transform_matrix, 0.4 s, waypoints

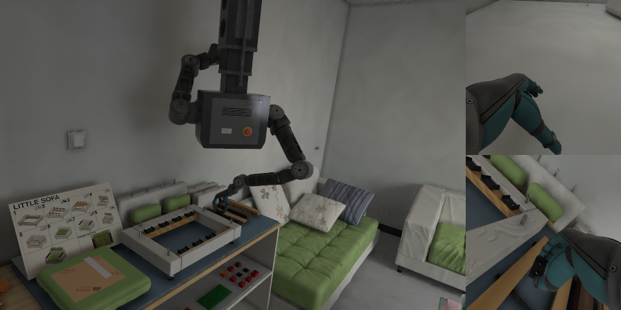R 123 -26 106, 0 0 -100, 66 75 0, 40, tips 15 19 124, 23 74 125, 6 74 125, -10 43 56. L 529 -138 911, 67 51 -54, -71 65 -27, 96, tips 15 12 123, 21 -106 124, 4 -106 125, -13 -107 122. Base. Camera -1442 463 864, 92 -31 -25, -30 -95 9
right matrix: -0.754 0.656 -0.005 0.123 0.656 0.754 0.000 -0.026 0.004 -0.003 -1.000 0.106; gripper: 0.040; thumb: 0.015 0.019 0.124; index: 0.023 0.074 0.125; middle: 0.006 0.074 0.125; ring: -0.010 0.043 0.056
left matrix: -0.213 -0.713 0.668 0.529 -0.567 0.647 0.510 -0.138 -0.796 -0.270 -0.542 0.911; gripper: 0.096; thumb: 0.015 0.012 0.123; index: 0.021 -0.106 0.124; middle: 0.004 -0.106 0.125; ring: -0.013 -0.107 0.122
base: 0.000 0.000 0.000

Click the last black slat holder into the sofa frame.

right matrix: -0.924 0.382 -0.014 0.063 0.382 0.924 0.000 -0.010 0.013 -0.006 -1.000 0.149; gripper: 0.025; thumb: 0.018 0.050 0.115; index: 0.023 0.059 0.122; middle: 0.006 0.060 0.121; ring: -0.010 0.043 0.055
left matrix: -0.214 -0.713 0.668 0.529 -0.567 0.647 0.509 -0.138 -0.795 -0.270 -0.543 0.912
